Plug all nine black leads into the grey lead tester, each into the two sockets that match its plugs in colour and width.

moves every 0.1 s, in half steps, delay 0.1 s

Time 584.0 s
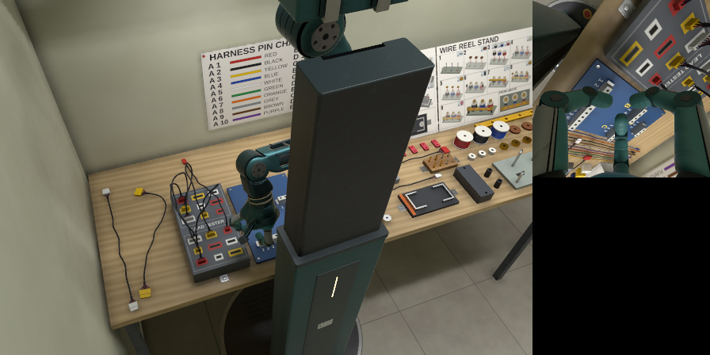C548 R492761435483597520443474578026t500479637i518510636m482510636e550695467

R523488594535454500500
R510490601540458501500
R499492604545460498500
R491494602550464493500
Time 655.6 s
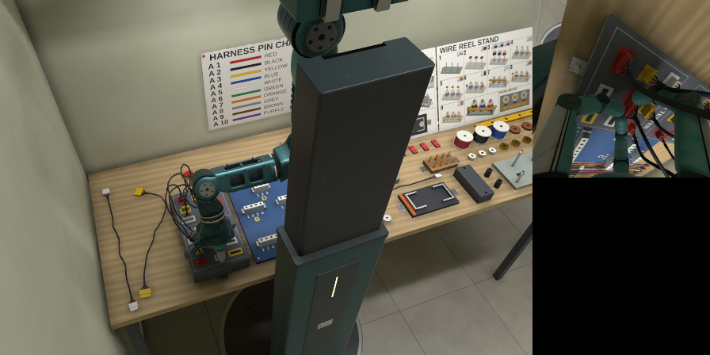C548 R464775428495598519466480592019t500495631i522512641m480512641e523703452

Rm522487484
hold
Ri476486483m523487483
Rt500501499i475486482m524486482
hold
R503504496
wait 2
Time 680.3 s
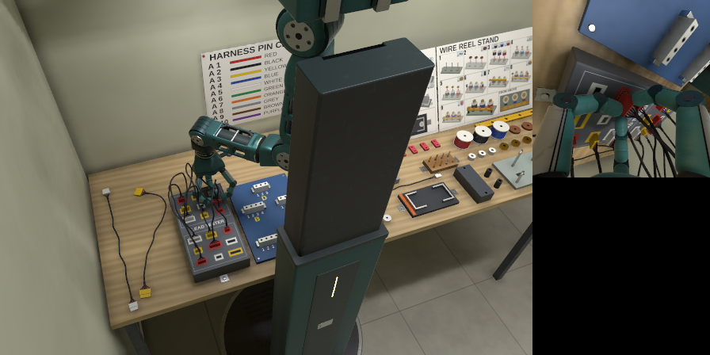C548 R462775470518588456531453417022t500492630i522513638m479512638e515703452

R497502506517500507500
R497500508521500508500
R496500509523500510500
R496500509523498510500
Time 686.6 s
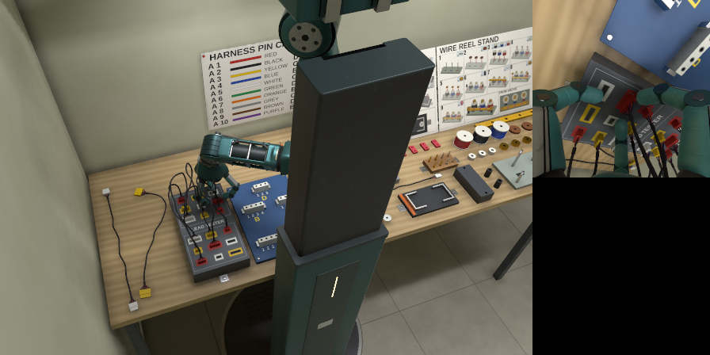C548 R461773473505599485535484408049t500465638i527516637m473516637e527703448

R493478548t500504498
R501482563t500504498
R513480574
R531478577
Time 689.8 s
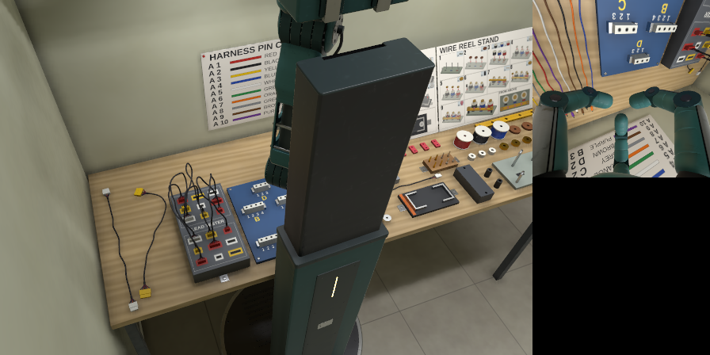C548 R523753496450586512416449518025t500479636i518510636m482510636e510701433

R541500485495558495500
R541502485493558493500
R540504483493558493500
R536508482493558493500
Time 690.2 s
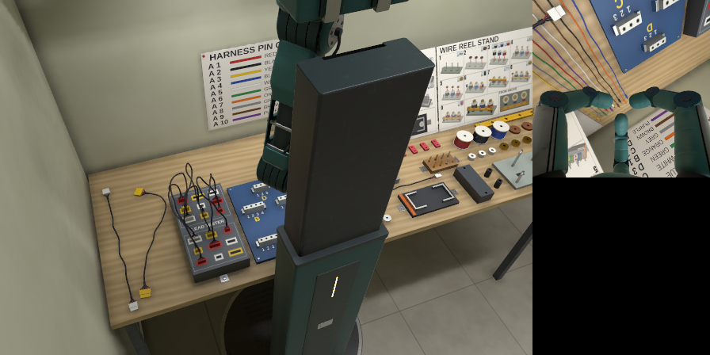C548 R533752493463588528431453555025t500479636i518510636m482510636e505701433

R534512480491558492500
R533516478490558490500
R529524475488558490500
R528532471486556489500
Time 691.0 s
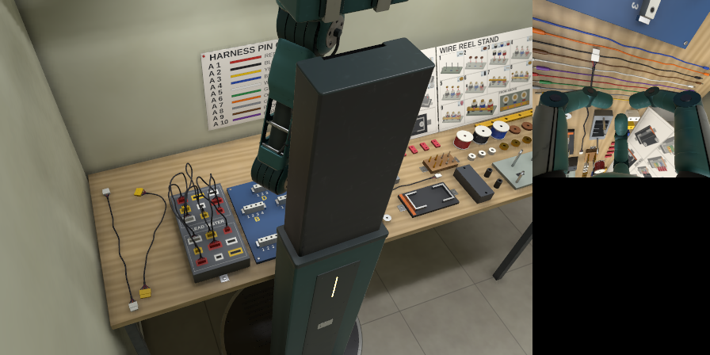C548 R546765481506597525494476597025t500479636i518510636m482510636e502700431

R499554461479528484500
R497536473486516489500
R499518486493506495500
hold
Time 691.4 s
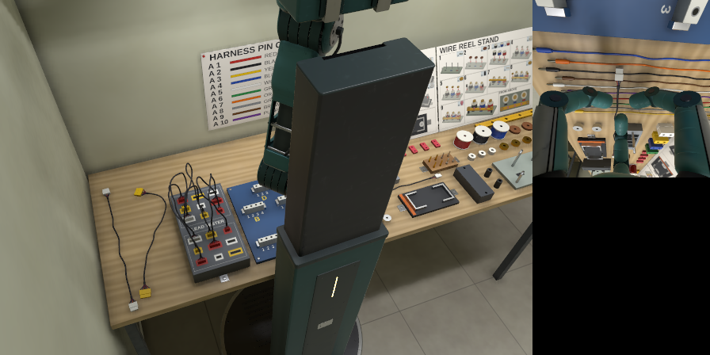C548 R546776473519598508510489599025t500479636i518510636m482510636e506700430

hold
hold
R496522497500504500500
R493544495500506500500
R494546497
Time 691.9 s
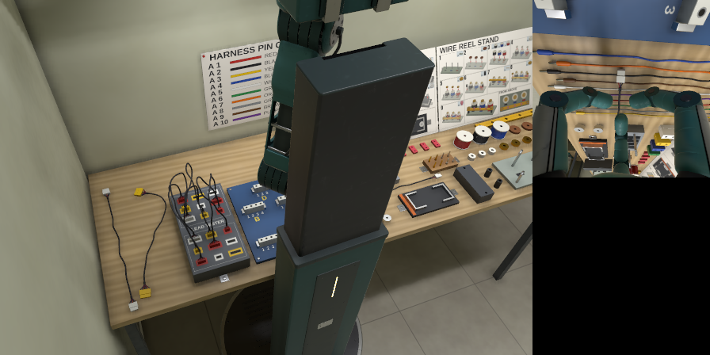C548 R546778472519598508511490599025t500479636i518510636m482510636e506700430

R498538498500504500500
R500526500
R500516500
R500508500
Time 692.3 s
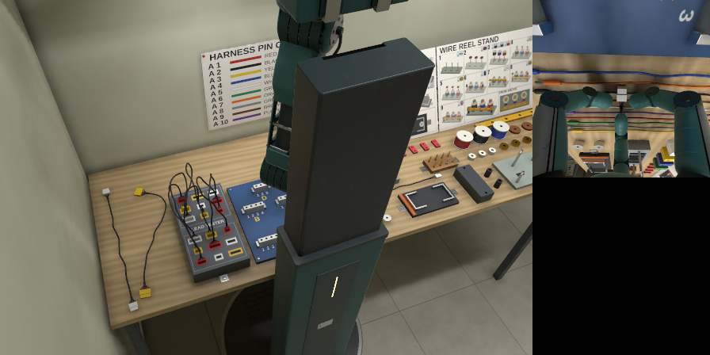C548 R545786472520598507514490598025t500479636i518510636m482510636e507701432

R500504500
hold
hold
Rt500503500i498499500m502499500
Rt500509500i493496500m507496500
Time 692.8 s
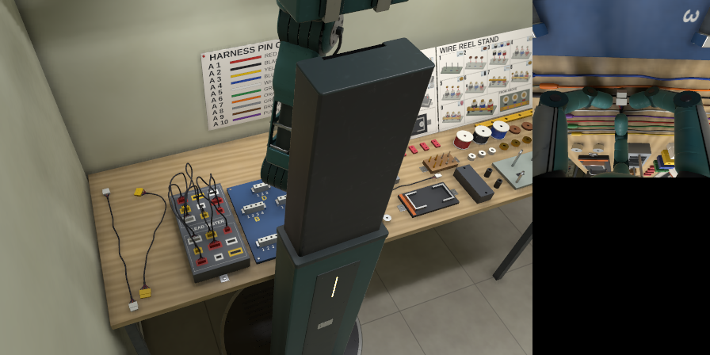C548 R545788472520598507514490598025t500479636i518510636m482510636e508701433

Rt500501499i499499499m501499499
Rt500503498i495497497m505497497
Rt500499500i499500500m503498500
Rt500499501i501501501
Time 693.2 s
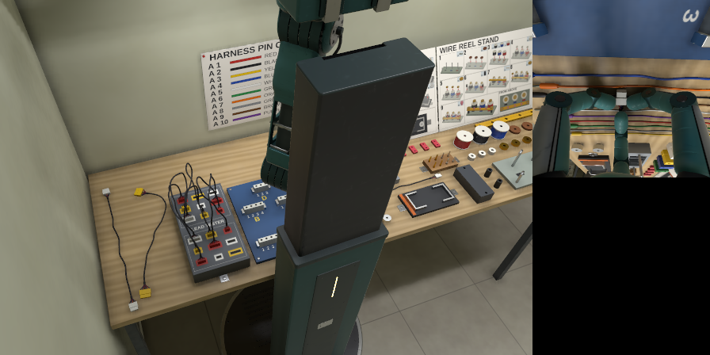C548 R545788472520598507514490598017t500483636i514508635m486508635e508701433

Rm502499502
Rt500502499i497498499m501499499
Rt500506497i492496496m505497496
Rt500505500i496498500m502499500
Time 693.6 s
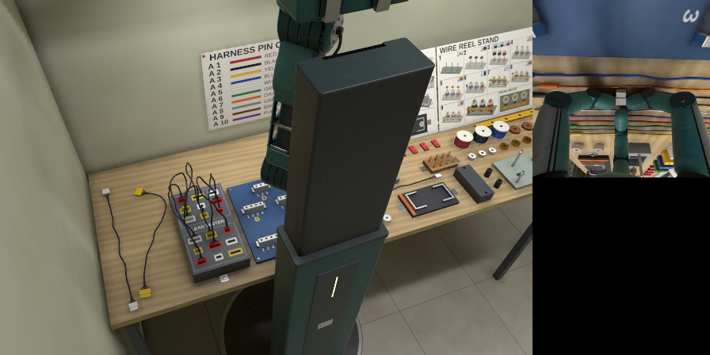C548 R545788472520598507514490598013t500483636i514508636m489506635e508701433

Rt500502499i497498498m502499500
Rt500505496i493496494m504498497
Rt500508493i489493490m508495493
Rt500508494i489494491
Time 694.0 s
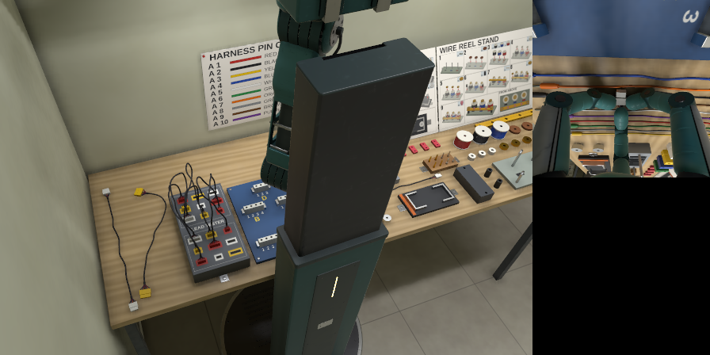C548 R545787472520598507514490598010t500483636i514508636m494504633e508701433

Ri489494492m504498497
Rm501500500
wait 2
R500494500
R500488500
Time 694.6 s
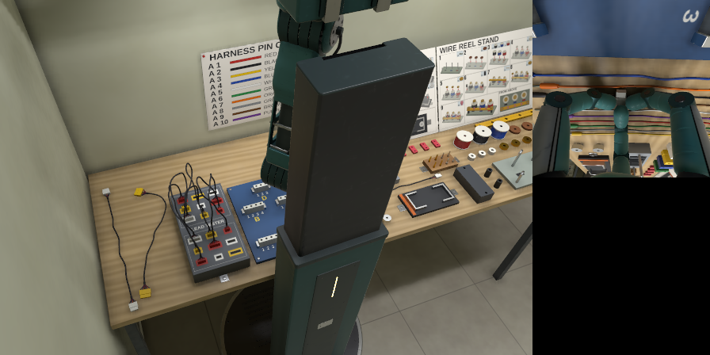C548 R545787472520598507514490598006t500483636i514508636m499501629e508701433

R500476500
R502466500502498502500
R511456508507492505500
R521446516515484509500
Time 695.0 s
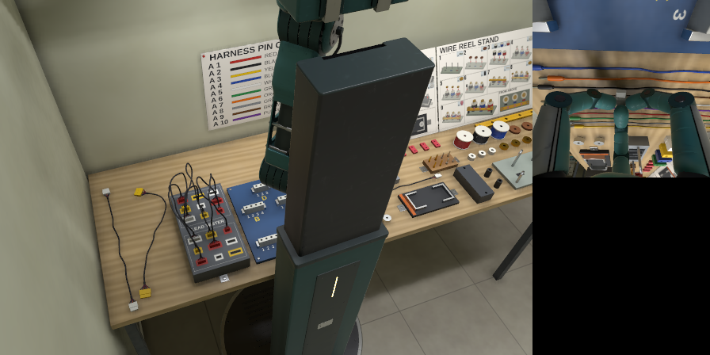C548 R545782472519598508514489598006t500483637i514508636m499501629e506701431

R531430518519478506500
R536418515520474502500
R540412513520474493500
R543410510517474487500
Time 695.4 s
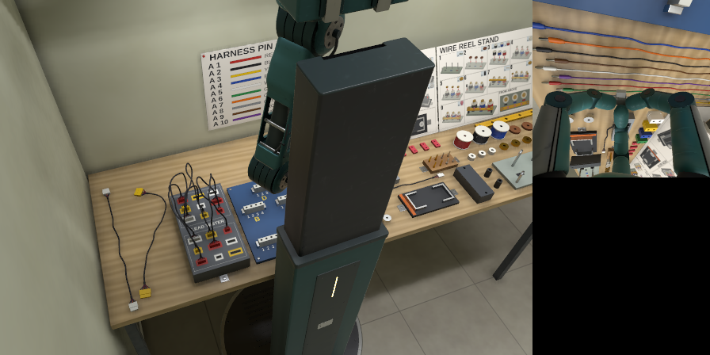C548 R551768476512597523499477597006t500483637i514508636m499501629e500700431

R547412511511476482500
R551414511508478479500
R555416512502480478500
R559418513496480477500
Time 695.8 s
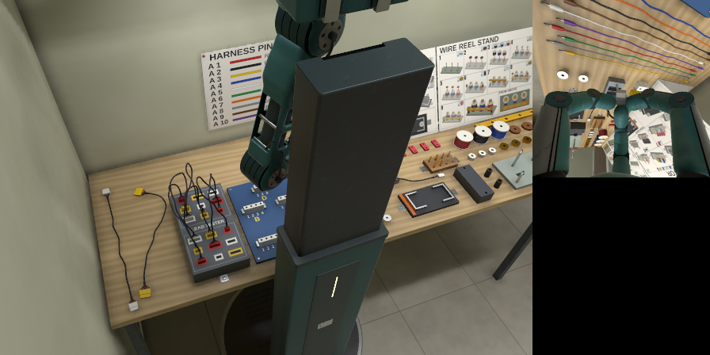C548 R562748478518592535478469593006t500483637i514508636m499501629e497699434

R564424516492482476500
R568428517488484475500
R574434518484486477500
R578440518482488476500
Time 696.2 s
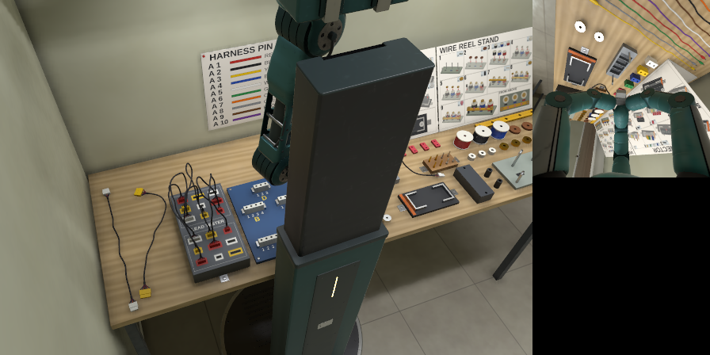C548 R576731481529590533461480590006t500483637i514508636m499501629e505702440

R582446519480494476500
R586450518478496478500
R587450516475498479500
R587450514473500481500
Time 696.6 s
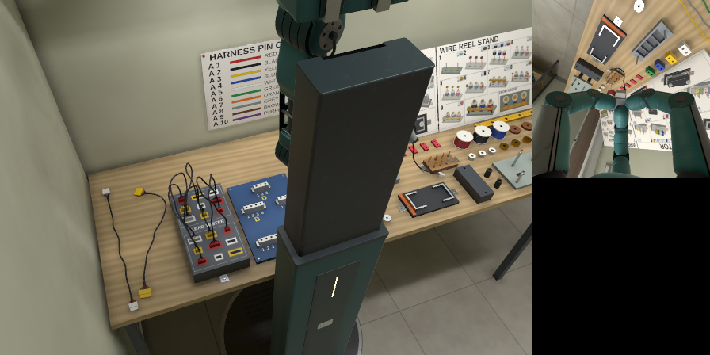C548 R594719484542588522453501588006t500483637i514508636m499501629e519703452

R583448513469500480500
R579442510467500482500
R572432509467502480500
R558422507467504478500
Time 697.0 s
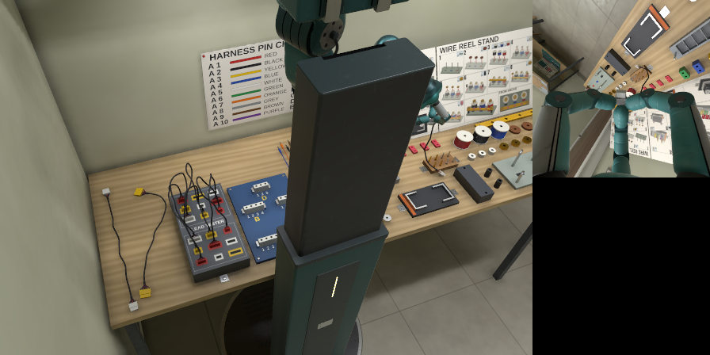C548 R613707486554584502455527585006t500483637i514508636m499501629e533701465

R531414510468506474500
R501408514471504470500
R468414519475500469500i490494493
R441426520479496472500
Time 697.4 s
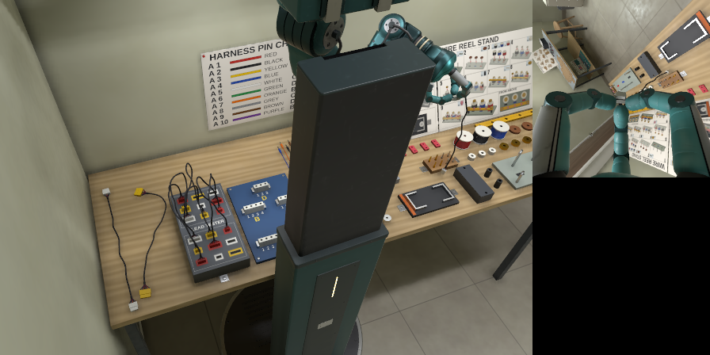C548 R621688488568571481465554577006t500483637i513508636m499501629e540697474

R423438520480492474500
R418452517484490479500
R430468514488492486500
R452482509491494492500
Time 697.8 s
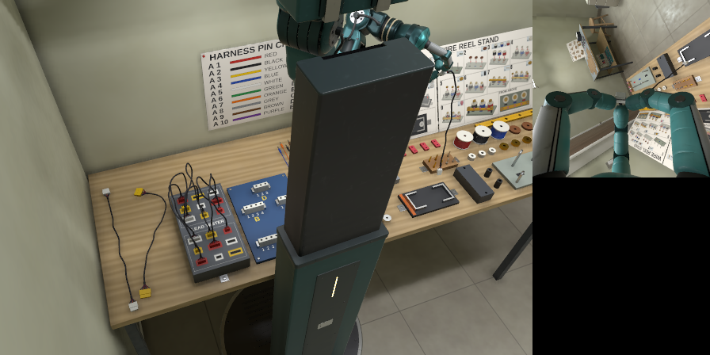C548 R606673492581553475474571566006t500483637i513508636m499501629e531699475

R477492506496496497500
hold
hold
R500502498
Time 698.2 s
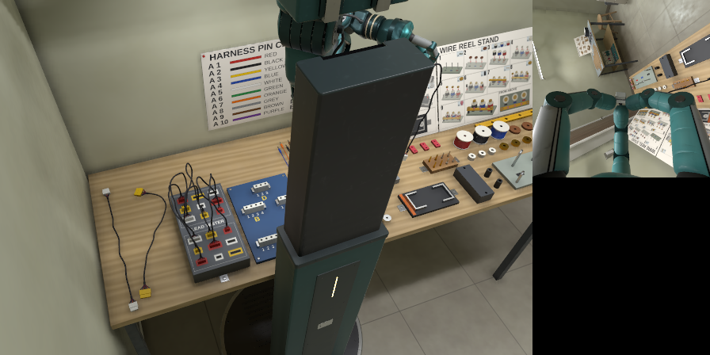C548 R600670494584549476474574562006t500483637i513508636m499501629e527699474

hold
R498500500
hold
hold
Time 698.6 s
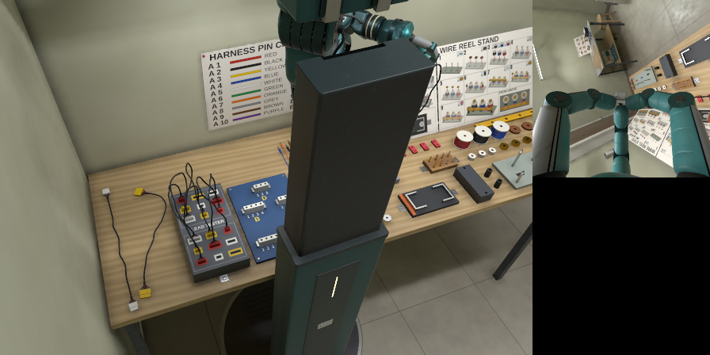C548 R600671494583550476474574562006t500483637i513508636m499501629e527699474

hold
hold
hold
Rt500509493
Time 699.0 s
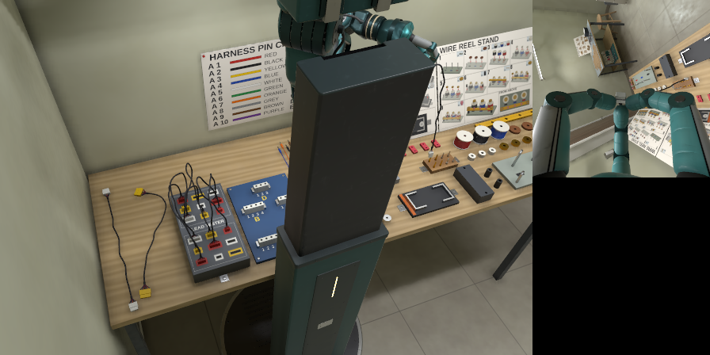C548 R600671494583550476474574562006t500483637i513508636m499501629e527699474

hold
hold
hold
hold
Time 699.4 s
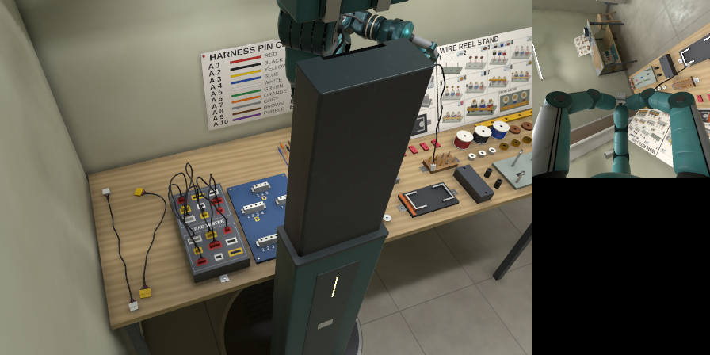C548 R600671494583550476474574562006t500483636i514508636m499501629e527699474

hold
hold
hold
hold
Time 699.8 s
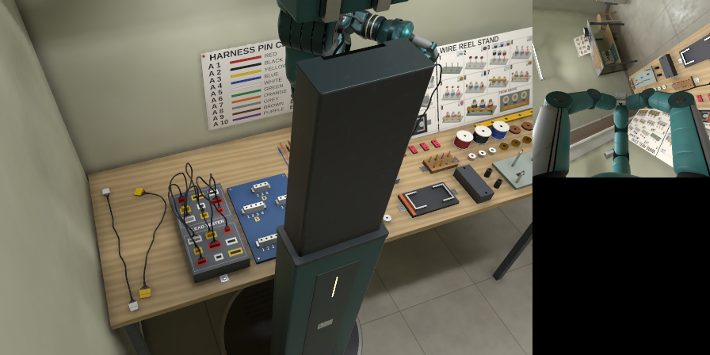C548 R600671494583550476474574562006t500484636i514508636m499501629e527699474

hold
hold
hold
hold
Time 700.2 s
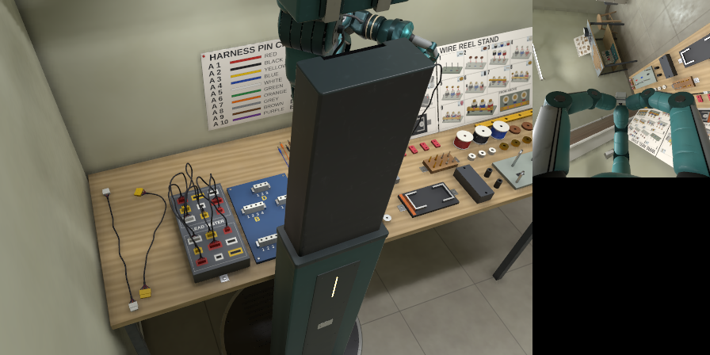C548 R600671494583550476474574562006t500484636i514508636m499501629e527699474

hold
hold
hold
hold
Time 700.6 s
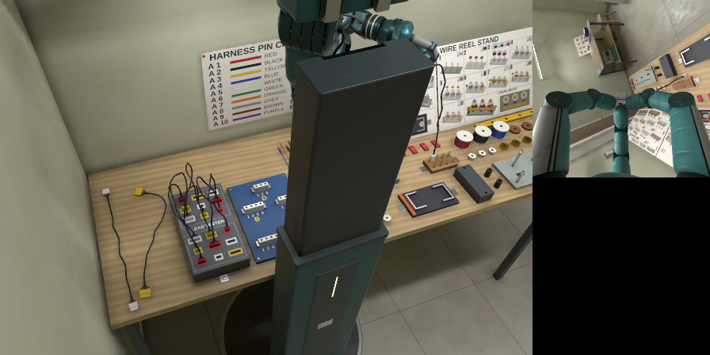C548 R600671494583550476474574562006t500484636i514508636m499501629e527699474

hold
hold
hold
hold
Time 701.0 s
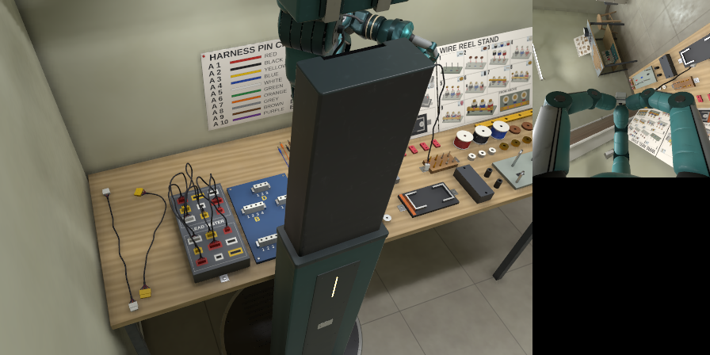C548 R600671494583550476474574562006t500484636i514508636m499501629e527699474

hold
hold
hold
hold
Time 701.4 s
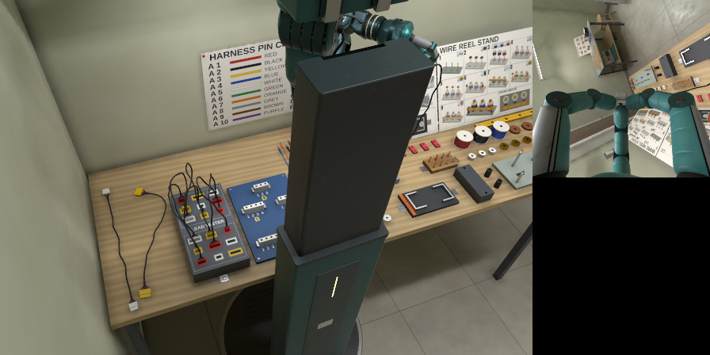C548 R600671494583550476474574562006t500484636i514508636m499501629e527699474

hold
hold
hold
hold
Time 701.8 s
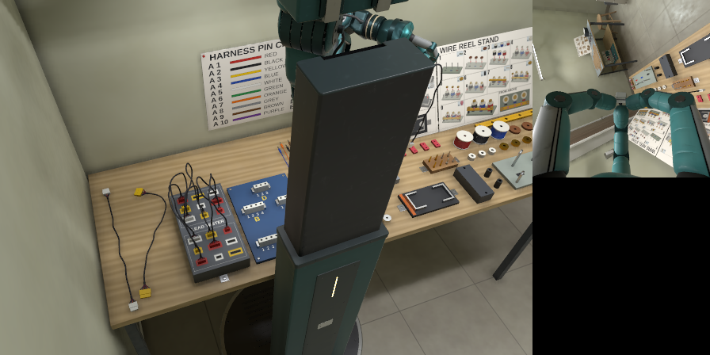C548 R600671494583550476474574562006t500484636i514508636m499501629e527699474

hold
R477494506496496497500
R449486511495492495500
R419482518493488495500
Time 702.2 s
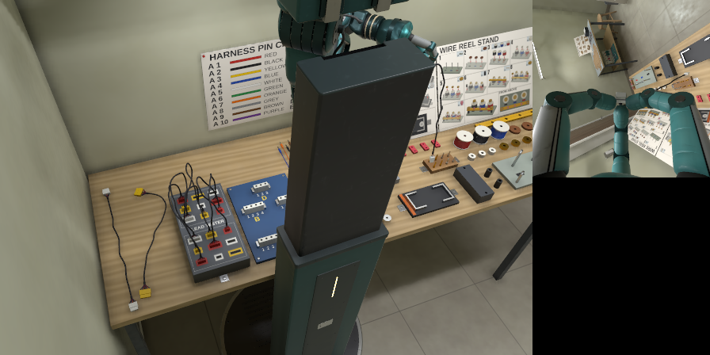C548 R598670494584549476474575561006t500484636i514508636m499501629e526700474

R398482522492486497500
R389486528494482499500
R388490532494480501500
R392494535496476501500
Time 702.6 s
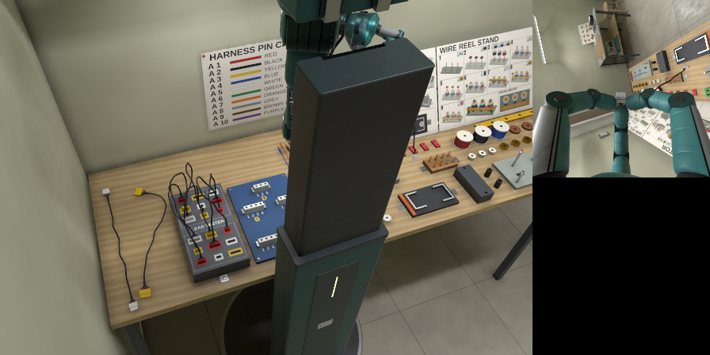C548 R578666500588545484470578555006t500484636i514508636m499501629e519701472

R394496537500470500500
R393498539504464501500
R391498539504458503500
R391500539504452503500
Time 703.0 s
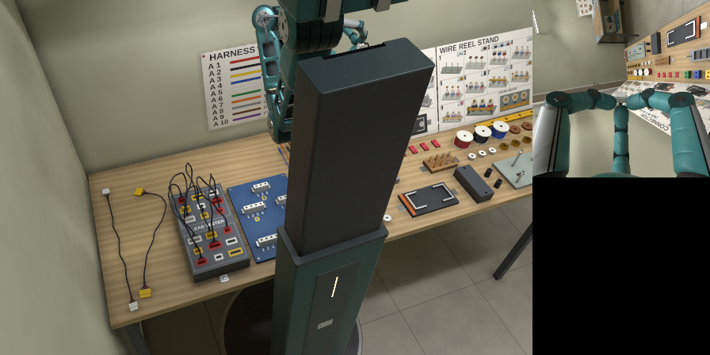C548 R554665508589545503459579546006t500484636i514508636m499501629e510701471

R394502537504450503500
R394506535500448502500
R392510533497448504500
R391514529493448505500
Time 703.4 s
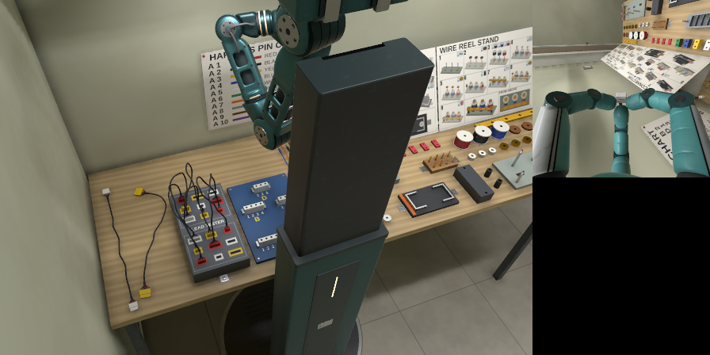C548 R530665517582545536444578529006t500484636i514508637m499501629e503701467

R390516523489448504500
R389518516483450505500
R390520510479452506500
R389520504476452508500
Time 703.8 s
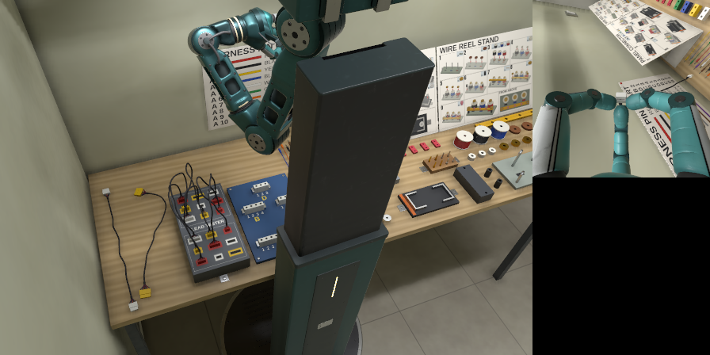C548 R506669523562551559436577500006t500484636i514508637m499501629e497700463

R388522500474450509500
R388520492472450509500
R389518486472448507500
R390516480474446509500
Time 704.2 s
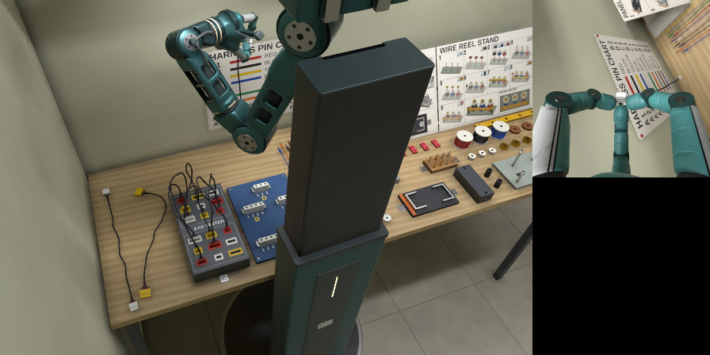C548 R481674523536566566439570463006t500484636i514508637m499501629e489698462

R393518476477444512500
R395520473479444512500
R398526469479442512500
R405538466476442510500
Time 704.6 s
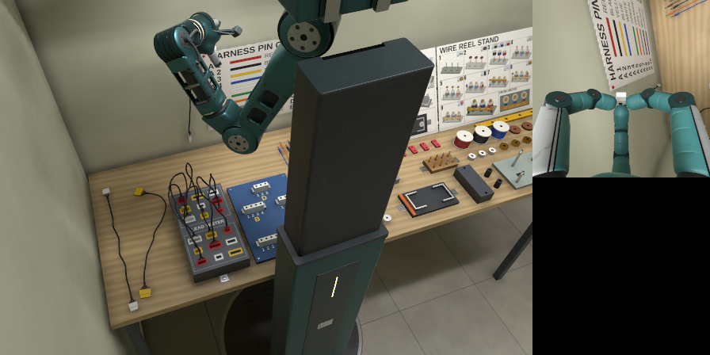C548 R457678518504579561457557430006t500484636i514508637m499501629e484696460

R417556466473442505500
R445580480466450498500
R479598494461462489500
R516604511462478485500
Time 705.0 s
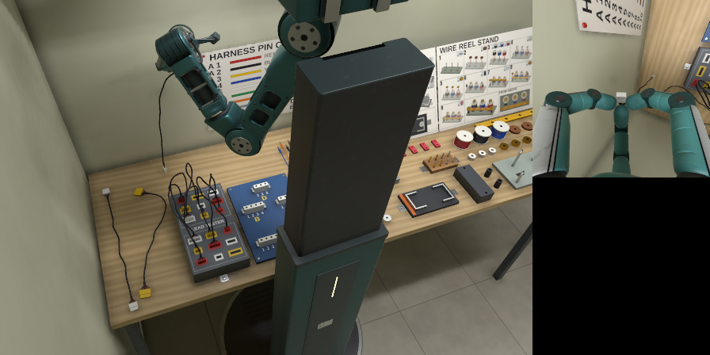C548 R439691511481589541489539409006t500484636i514508637m499501629e487697459

R545602522464490483500
R562596528468496484500
R570588527474498485500
R574584528480500488500
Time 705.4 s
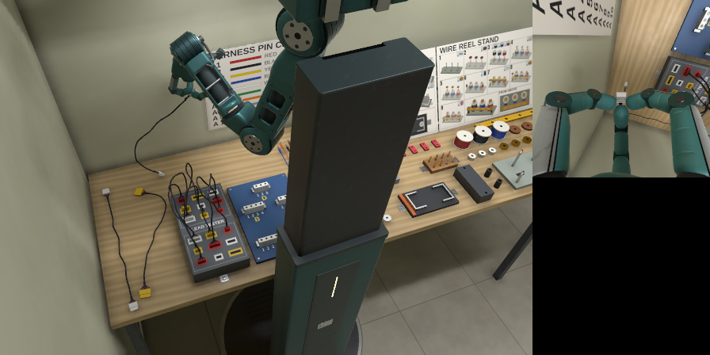C548 R446713514490599513502514401006t500484636i514508637m499501629e496700462

R576582528483502493500
R576582528486504499500
R576584528489506502500
R575586526491508506500
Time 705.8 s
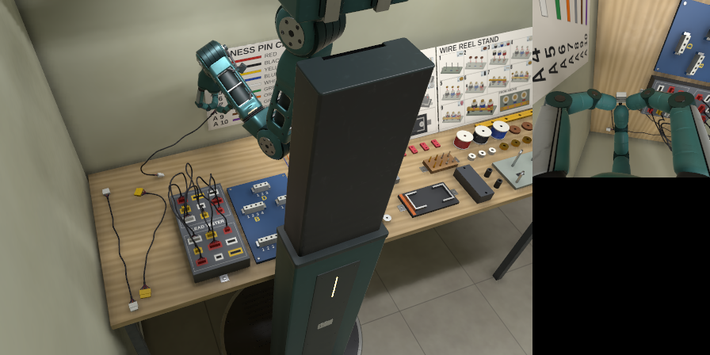C548 R463731520495600499502499400006t500484636i514508637m499501629e507702460

R571588523492510509500t500508495i489494491
R567590520496510511500
R565594520498508510500
R564596518499504506500
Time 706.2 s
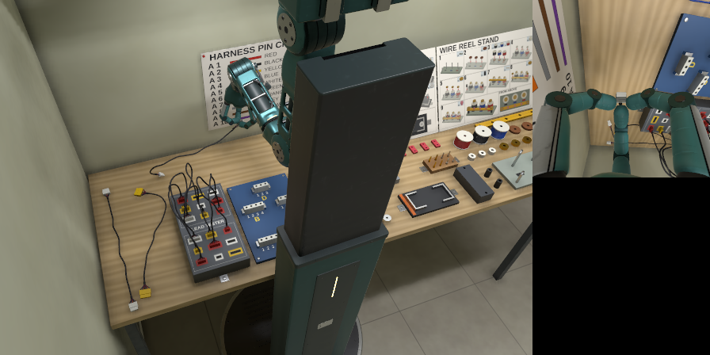C548 R478751524488599492496492400006t500484636i514508637m499501629e515703454

R562596517499502504500
R562596519
R562592517
R550574513
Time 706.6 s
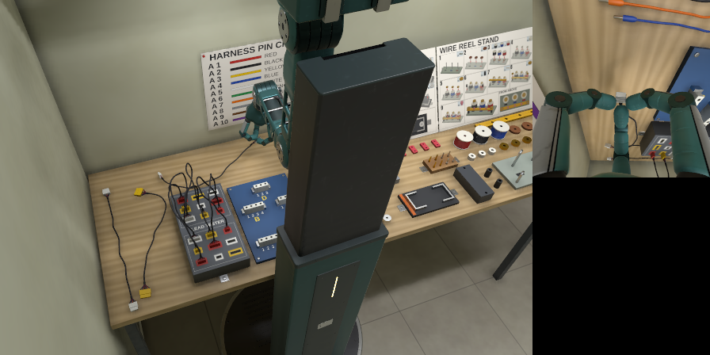C548 R492772528484598491494490401006t500483637i514508636m499501629e516703453

R537552509504502499500
R521526506
hold
Rt500509493i490495494
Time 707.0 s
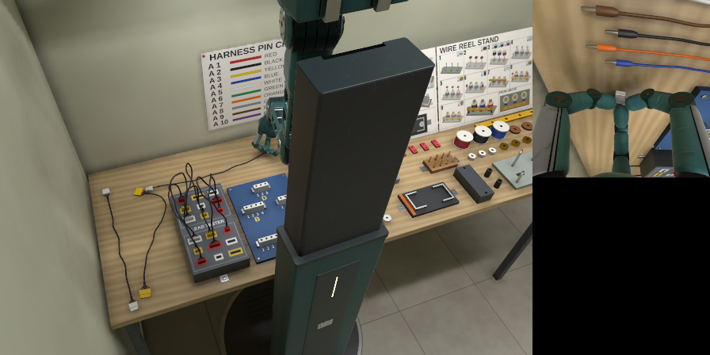C548 R500784530484598492493491401006t500483637i513508635m499501629e516703455

hold
hold
hold
hold
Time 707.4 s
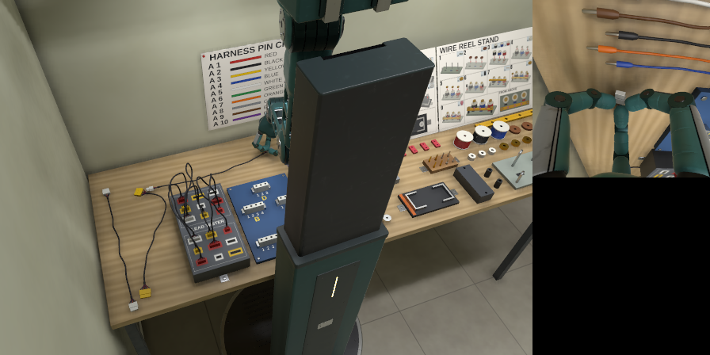C548 R500784530484598493492491401006t500483637i513507635m499501629e516703455

Rt500510492i492495495
hold
hold
hold
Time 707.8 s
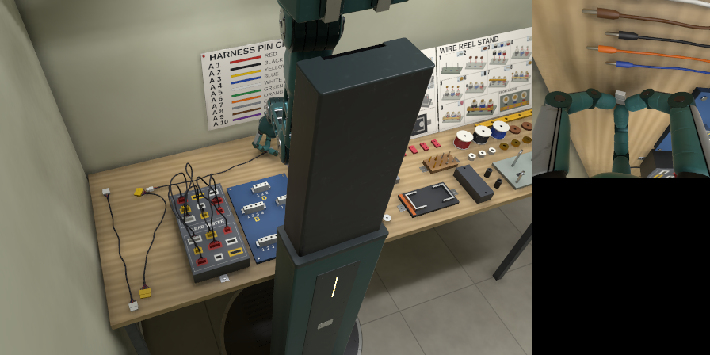C548 R500784530484598493493491401006t500483637i513507635m499501629e516703455

hold
hold
hold
hold
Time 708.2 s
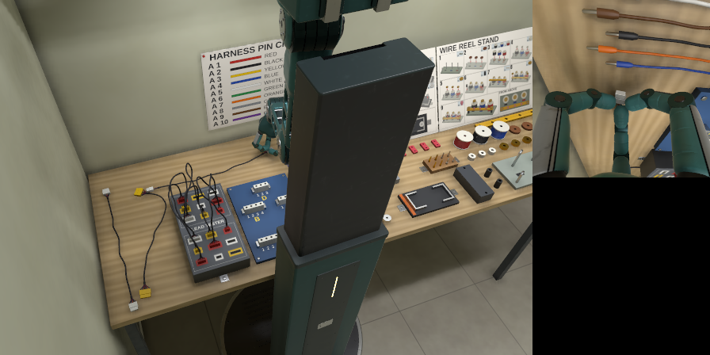C548 R500784530484598493493491401006t500483637i513507635m499501629e516703455

hold
hold
R500510500
R500518500
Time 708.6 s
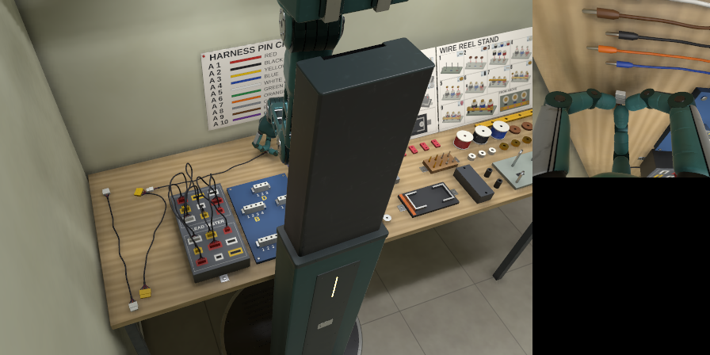C548 R500784530484598493493491401006t500483637i513508636m499501629e516703455

R500516500
R500512500
hold
hold
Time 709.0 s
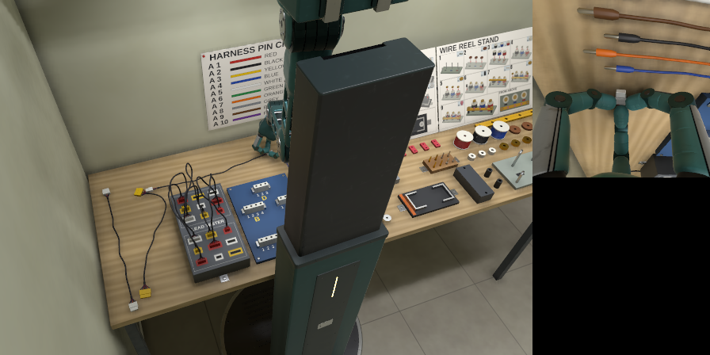C548 R500787530484598493493491401006t500484636i514508636m499501629e516703457

hold
Rt500505497i495497497
Rt500500501i499500500
Rt500499500i500500499m499501500
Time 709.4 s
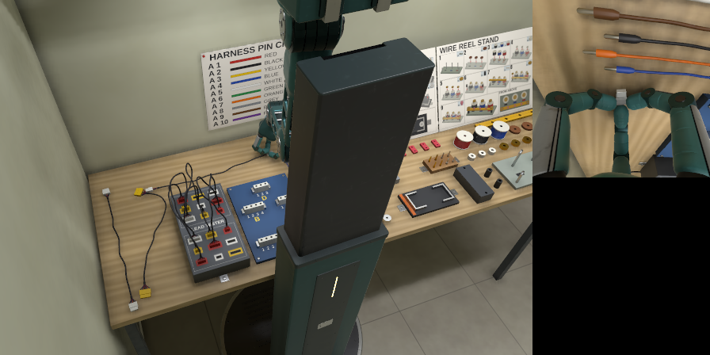C548 R500787530484598493493491401006t500484636i514508637m499501629e516703457

Rt500498500i501501499m498501500
Rt500497500i502501500m497502501
Rt500495500i505503500m492505502
Rm487507505
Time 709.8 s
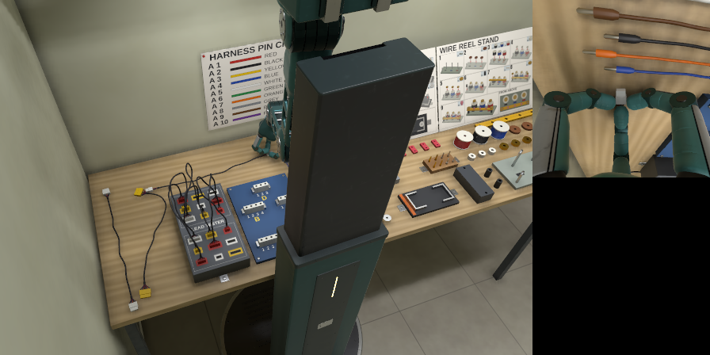C548 R500787530484598493493491401009t500482636i515509636m497502630e516703457

Rt500498500i502501500m488507505
Rm492505504
hold
Rm498501501
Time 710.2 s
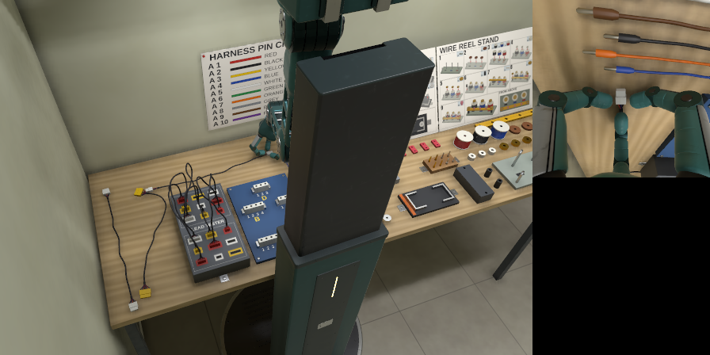C548 R500787530484598493493491401024t500478636i518511637m484509635e516703457

Rm498501501
hold
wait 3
R500490500
R500478500
